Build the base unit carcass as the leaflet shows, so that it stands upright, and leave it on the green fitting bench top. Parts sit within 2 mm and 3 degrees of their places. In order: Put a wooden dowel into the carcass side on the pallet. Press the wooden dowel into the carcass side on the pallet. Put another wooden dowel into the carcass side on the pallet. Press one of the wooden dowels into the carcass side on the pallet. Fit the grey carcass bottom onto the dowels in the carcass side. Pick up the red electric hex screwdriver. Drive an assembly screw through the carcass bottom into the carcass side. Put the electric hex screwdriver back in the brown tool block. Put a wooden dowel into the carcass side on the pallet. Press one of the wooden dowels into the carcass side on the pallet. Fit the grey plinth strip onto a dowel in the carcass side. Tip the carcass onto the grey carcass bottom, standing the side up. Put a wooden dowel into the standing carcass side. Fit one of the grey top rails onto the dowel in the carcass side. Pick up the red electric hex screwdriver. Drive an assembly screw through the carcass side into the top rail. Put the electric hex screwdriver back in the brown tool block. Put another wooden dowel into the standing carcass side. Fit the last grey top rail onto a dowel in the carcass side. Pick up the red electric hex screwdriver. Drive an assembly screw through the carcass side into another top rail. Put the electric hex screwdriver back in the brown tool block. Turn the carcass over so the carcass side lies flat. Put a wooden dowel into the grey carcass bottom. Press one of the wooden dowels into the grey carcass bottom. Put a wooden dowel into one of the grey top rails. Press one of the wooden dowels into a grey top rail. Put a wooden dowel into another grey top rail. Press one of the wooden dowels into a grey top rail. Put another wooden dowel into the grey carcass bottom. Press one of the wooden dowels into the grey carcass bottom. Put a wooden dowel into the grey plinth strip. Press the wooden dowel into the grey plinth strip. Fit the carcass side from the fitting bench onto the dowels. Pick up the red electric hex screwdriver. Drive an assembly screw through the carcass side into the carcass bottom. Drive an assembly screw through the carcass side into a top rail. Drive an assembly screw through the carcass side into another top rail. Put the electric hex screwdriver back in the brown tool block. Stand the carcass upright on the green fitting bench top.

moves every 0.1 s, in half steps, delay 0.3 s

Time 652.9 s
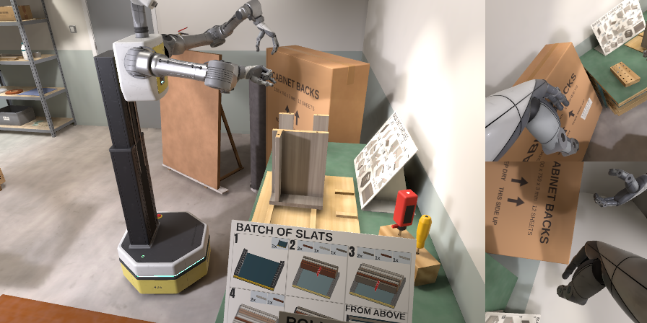C527 R532600669584541464547477585006t516535634i517566636m507547581r489543572e474565580 L530575750483598500403483519068t512491634i525407635m507407636r488407632e455561808

hold
R507510494505504504500
R520528486515512512500
R531546480522518519500e499528502
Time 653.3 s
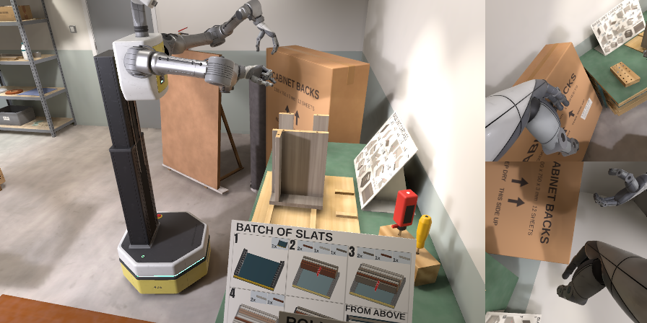C527 R532600669584541464547477585006t516535634i517566636m507547581r489543572e474565579 L530575749483598500403483519068t512491634i525407635m507407636r488407632e455561808

R542560474527522525500
R548564471530524527500
R548566469532526528500
R548568469532526529500e496536505
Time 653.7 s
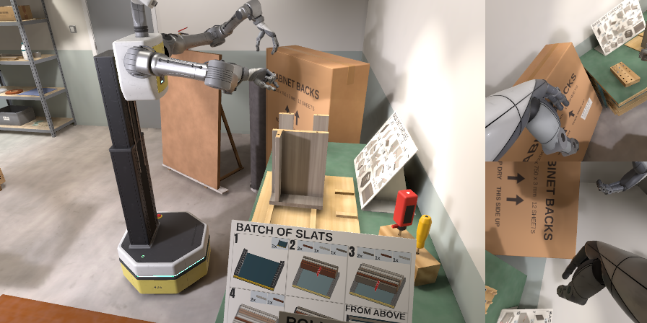C527 R538609666574555462559473576006t516535634i517566636m507547581r489543572e473571580 L529575750483598500403483519068t512491634i525407635m507407636r488407632e455561808

R549568468530526527500e497532507
R549566468530526527500e496536509
R549570468532524528500e498536512
R551568468532524528500
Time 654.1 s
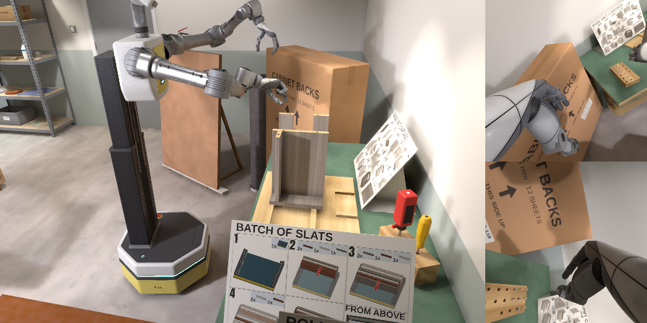C527 R548625660552578465578473556006t516535634i517566636m507547581r489543572e472579580 L530575749483598500403483519068t512491634i525407635m507407636r488407632e455561808

R550570466532526528500
R550570466532526528500
R549570468532526528500
R542566469528522522500
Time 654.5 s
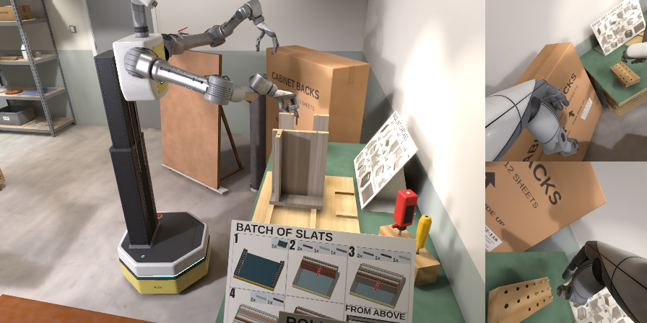C527 R559642653527594477593482533006t516534634i517566636m507547581r489543572e472586584 L530575749483598500403483519068t512491634i525407635m507407636r488407632e455561808

R531566476521518517500e506526541
R519558484513512510500e506522539
R507544492506504502500
R500528496
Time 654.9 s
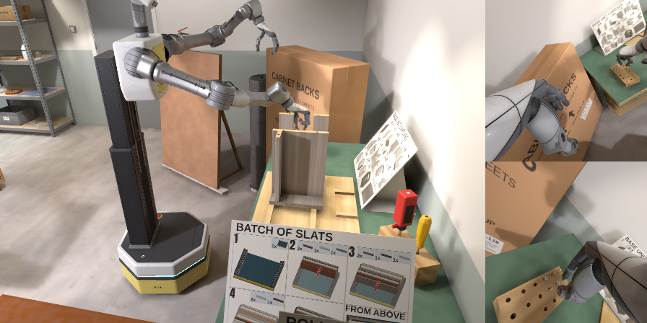C527 R569658648504600496599497513006t516534634i517566636m507547581r489543572e473592591 L530575749483598500403483519068t512491634i525407635m507407636r488407632e455561808

hold
hold
R496500499
R498510499
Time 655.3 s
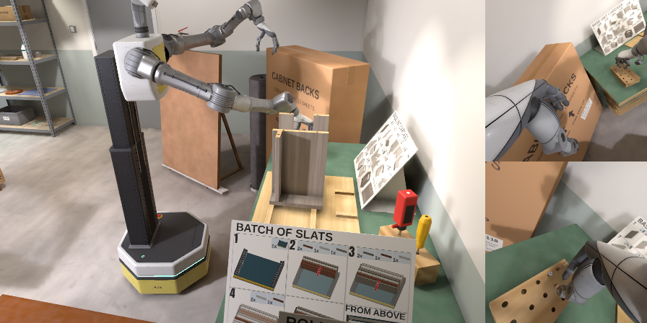C527 R571667646501600500600499510006t516534634i517566636m507547581r489543572e473596594 L530575749483598500403483519068t512491634i525407635m507407636r488407632e455561808

R498520499
R496522499
R496518499
hold
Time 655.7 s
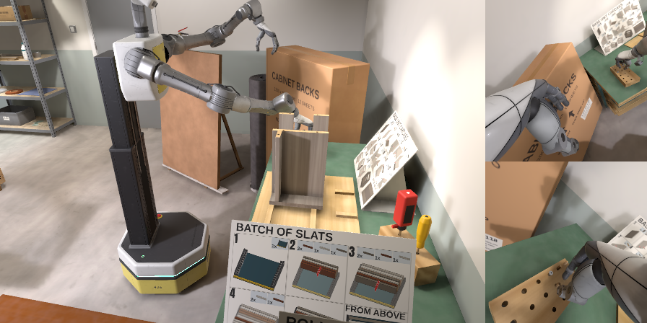C527 R571669647501600500600499510006t516534634i517566636m507547581r489543572e472597595 L529575749483598500403483519068t512491634i525407635m507407636r488407632e455561808

R496500499500502500500
hold
hold
Rt500503500i500497500
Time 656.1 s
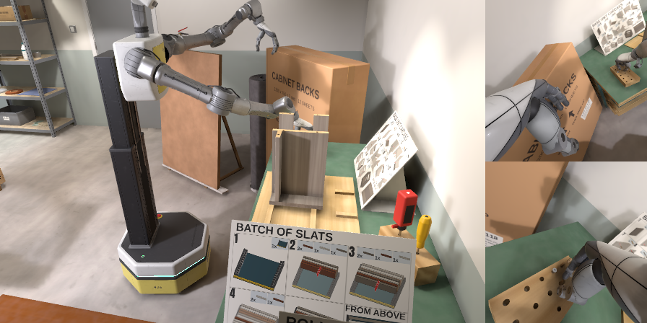C527 R571672647501600500600499510006t516534634i517566635m507547581r489543572e472599596 L529575749483598500403483519068t512491634i525407635m507407636r488407632e455561808

Rt501505500i500495500
hold
Rt501504500i501494500
Rt501504500i501494500
Ri501493499
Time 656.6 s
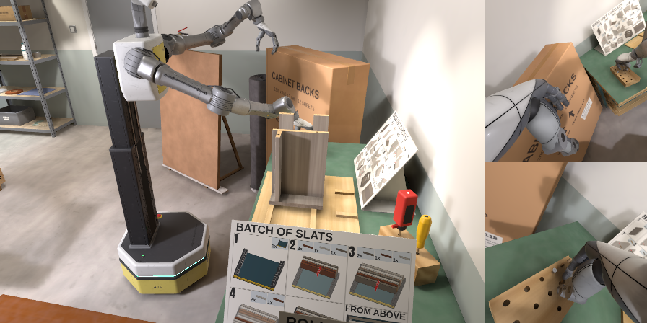C527 R571672647501600499600499509002t516538634i517564636m507547581r489543572e472599596 L529575750483598500403483519068t512491634i525407635m507407636r488407632e455561808

Rt500502499i501495498r500500499
Rt500506498i501492497m500500497r500500497
Rt501508497
Rt501508498i501492498m500500496r500500497
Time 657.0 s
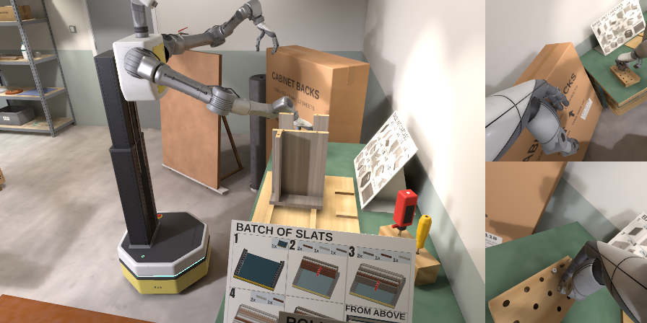C527 R571672647501600500600499509000t517540635i517560636m507547581r489543572e472599596 L529575750483598500403483519068t512491634i525407635m507407636r488407632e455561808

Rm500500497r500500497
Rm500500497r500500497
Rm500500497r500500497
R496490499
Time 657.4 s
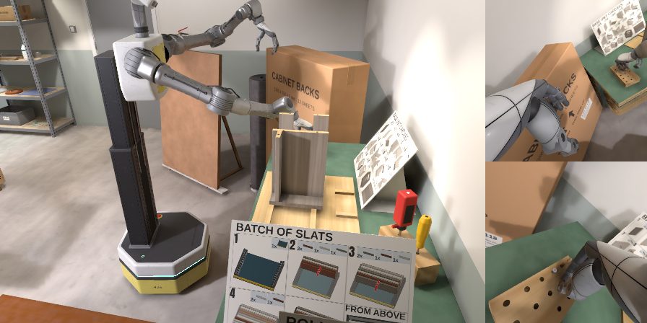C527 R571672647501600500600499509000t517540634i517560636m507547577r489543568e472599596 L529575750483598500403483519068t512491634i525407635m507407636r488407632e455561808

R496474499m500500497r500501497
R497456497
R497444497m500500497
R496432483500502500500m500501498r500501499
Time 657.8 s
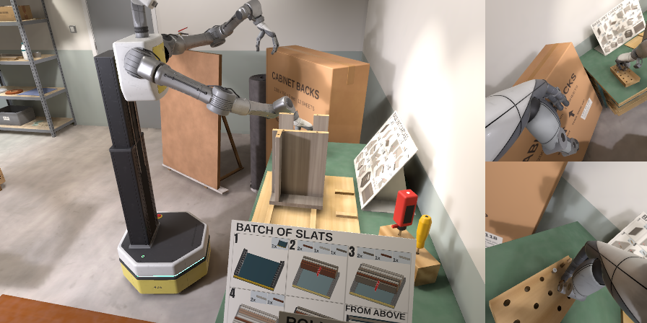C527 R571671647501600499600499509000t517540634i517560636m507547574r490543565e472598595 L530575750483598500403483519068t512491634i525407635m507407636r488407632e455561808

R494418466500504500500e505454465
R493406452502508501500e502442456
R493402446501510503500
R494398444499510502500
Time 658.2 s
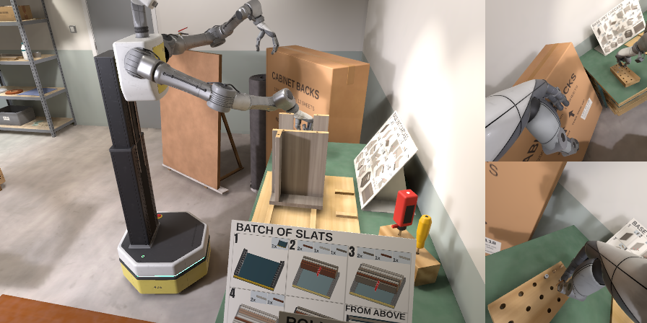C527 R571658644501600499600499508000t517540634i517560636m507548570r489545563e473590588 L529575750483598500403483519068t512491634i525407635m507407636r488407632e455561808

R491400445499508502500
R493398446499508502500
R494398444499510502500e490440470
R492400443500510500500e493442474
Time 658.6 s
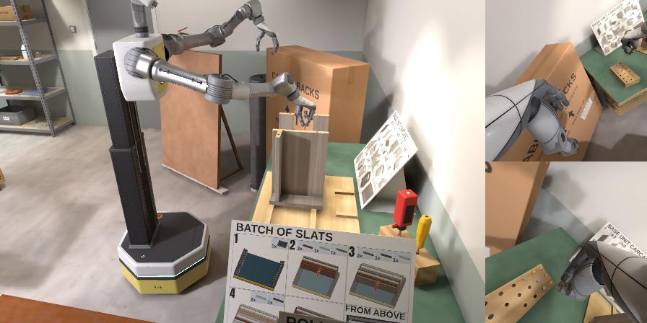C527 R570636633501600500600499501000t517540634i517560636m507548570r489545562e471578577 L529575749483598500403483519068t512491634i525407635m507407636r488407632e455561808

R493402441500510500500e492446477
R492410432501510503500e488452476 Le506500496
R491420419499512502500e483460472
R489440408500514500500e476470467
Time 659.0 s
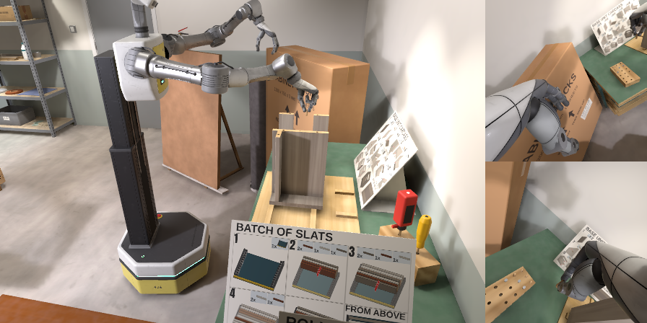C527 R569615621501600499600499493000t517540634i517560636m507548570r489545562e468565569 L530575749482598500403483519068t512491634i525407635m507407636r488407632e455561808

R490456399500516500500e476474469
R488474392499516502500
R488484388499516502500
R488490388500516500500
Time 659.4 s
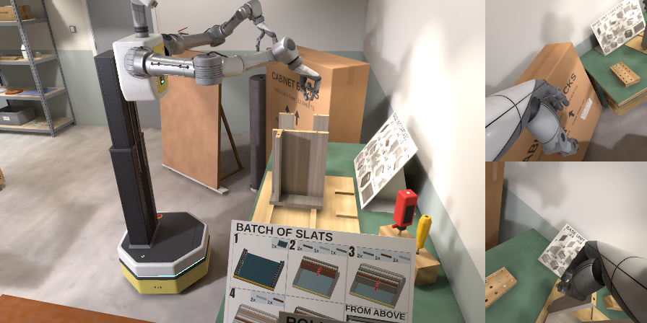C527 R567600603501600500599499484000t517540634i517560636m507548570r489545562e462557561 L530575749483598500403483519068t512491634i525407635m507407636r488407632e455561808

R488492388500516500500
R485490389498514499500e480490479
R486490392498514499500
R486488392500516500500
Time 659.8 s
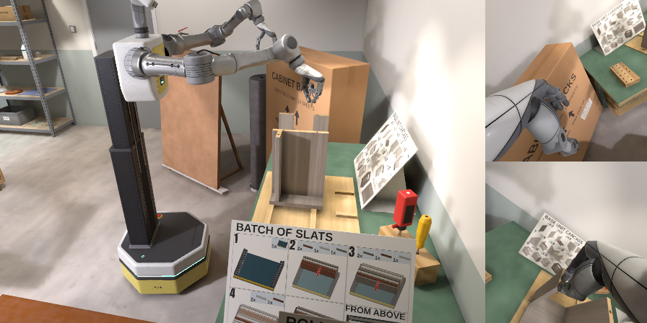C527 R565597578500600500596500472000t517540634i517560636m507548570r489545562e455556553 L530575749483598500403483519068t512491634i525407635m507407636r488407632e455561808

R487490390500516500500
R487490394498516499500
R488492399498514499500
R490506421498512499500e501502503
